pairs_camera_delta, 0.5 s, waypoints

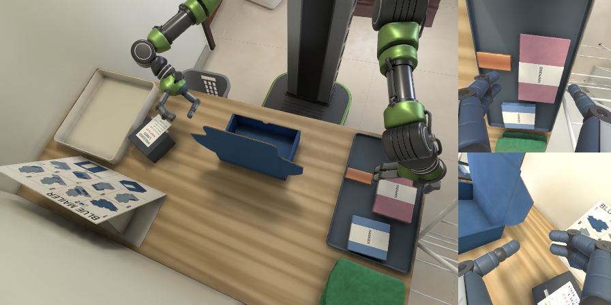R -150 -105 867, 25 96 -12, -86 16 -48, 42, tips 0 -30 129, 12 28 130, -12 29 130. L 470 84 751, 16 38 91, 92 26 -28, 110, tips 0 65 145, 12 -63 147, -12 -63 147. Base. Camera 884, -19 -39 -90

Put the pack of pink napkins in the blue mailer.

R: position x=+1 y=+0 z=-1 rotation rx=-0.1 ry=-0.1 rz=+0.0 grip=+1 thumb thumb_x=+0 thumb_y=+0 thumb_z=+0 index index_x=+0 index_y=+0 index_z=+0 middle middle_x=+0 middle_y=+0 middle_z=+0 | L: position x=+10 y=+4 z=-1 rotation rx=-0.3 ry=+1.3 rz=-0.4 grip=-1 thumb thumb_x=+0 thumb_y=+0 thumb_z=+0 index index_x=+0 index_y=+0 index_z=+0 middle middle_x=+0 middle_y=+0 middle_z=+0 | base forward=+0 left=+0 turn_left=+0.0
